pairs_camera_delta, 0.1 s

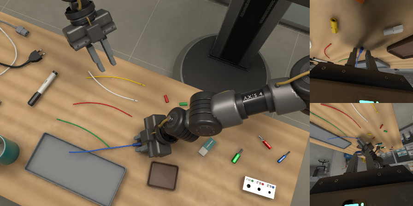R -123 -100 743, 31 76 57, 81 -53 25, 22. L -47 122 881, -57 33 76, 14 94 -30, 26. Camera 895, 0 -31 -95

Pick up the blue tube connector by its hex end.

R: position x=+0 y=+0 z=+0 | L: position x=+0 y=+0 z=+2
